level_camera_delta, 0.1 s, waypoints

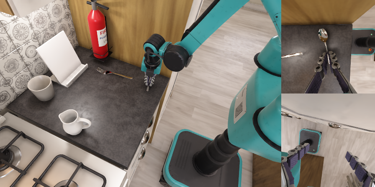R 418 446 888, 0 100 0, 41 0 91, 116. L 88 634 589, 3 98 17, 98 0 -20, 6. Camera 661, 5 78 63, 100 -7 0

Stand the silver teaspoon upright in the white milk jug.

R500500500500500500500 L498484495499500500494
